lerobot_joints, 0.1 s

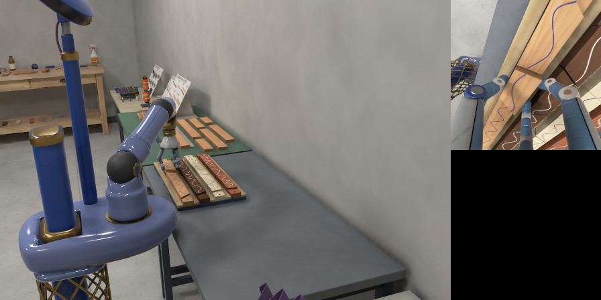R joints -50 64 32 55 -30 72 79, 328 539 63, -1 -7 -100, 100 -2 -1, 50, tips 0 -41 151, 25 15 150, -24 15 150. Torso joints 582. Base. Camera -59 -1449 807, 30 90 -32, 95 -33 -3
{"j1.pos": -50.1, "j2.pos": 63.5, "j3.pos": 31.8, "j4.pos": 55.0, "j5.pos": -30.5, "j6.pos": 72.3, "j7.pos": 79.1, "grip.pos": 35, "thumb_x.pos": 0.0, "thumb_y.pos": -41.0, "thumb_z.pos": 150.9, "index_x.pos": 25.1, "index_y.pos": 15.3, "index_z.pos": 149.8, "middle_x.pos": -24.3, "middle_y.pos": 15.3, "middle_z.pos": 150.0, "t1.pos": 581.6, "forward.pos": 0.0, "left.pos": 0.0, "turn_left.pos": 0.0}

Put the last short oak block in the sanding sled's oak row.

{"j1.pos": -50.2, "j2.pos": 64.0, "j3.pos": 31.9, "j4.pos": 54.2, "j5.pos": -30.4, "j6.pos": 72.9, "j7.pos": 78.5, "grip.pos": 25, "thumb_x.pos": 0.0, "thumb_y.pos": -35.2, "thumb_z.pos": 150.2, "index_x.pos": 24.0, "index_y.pos": 12.3, "index_z.pos": 149.1, "middle_x.pos": -22.5, "middle_y.pos": 12.8, "middle_z.pos": 150.0, "t1.pos": 581.6, "forward.pos": 0.0, "left.pos": 0.0, "turn_left.pos": 0.0}
